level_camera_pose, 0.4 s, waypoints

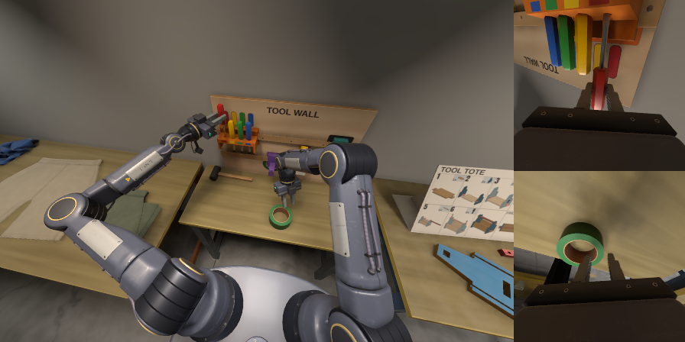R 146 695 406, 13 94 -32, 93 0 37, 30. L -148 385 633, 64 0 77, -77 0 64, 25. Base. Camera 1549, 0 76 65, 100 0 0
R537674352513594468593500537030 L463596408564500577423500564025 B500500500

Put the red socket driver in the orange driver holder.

R537677350513594468593500537036 L463599408564500577423500564000
